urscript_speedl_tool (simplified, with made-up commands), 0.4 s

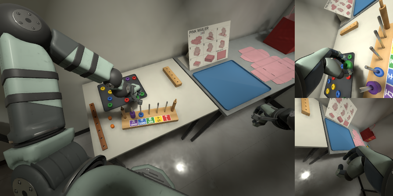R 438 457 215, 0 100 0, 48 0 88, 9, tips 15 24 91, 15 55 91, 5 37 62, -9 34 55. L -62 541 391, -1 100 0, -36 0 -93, 26, tips 13 -20 105, 20 -58 106, 6 -58 106, -8 -34 49. Base. Head 21 54. Camera 693, 0 81 58, 100 0 0

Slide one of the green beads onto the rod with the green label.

right: speedl(in_tool([-0.003, 0.000, 0.001, 0.00, 0.00, 0.00]), a=5)
right: rq_move(226)
right: set_thumb([0.000, 0.000, 0.000])
right: set_index([0.000, 0.000, 0.000])
right: set_middle([0.000, 0.000, 0.000])
right: set_ring([0.000, 0.000, 0.000])
left: speedl(in_tool([0.180, 0.029, -0.034, 0.00, 0.00, -0.05]), a=5)
left: rq_move(221)
left: set_thumb([0.000, 0.000, 0.000])
left: set_index([0.000, 0.000, 0.000])
left: set_middle([0.000, 0.000, 0.000])
left: set_ring([0.000, -0.002, -0.002])
set_base([0.000, 0.000, 0.000])
set_head([0.00, 0.00])
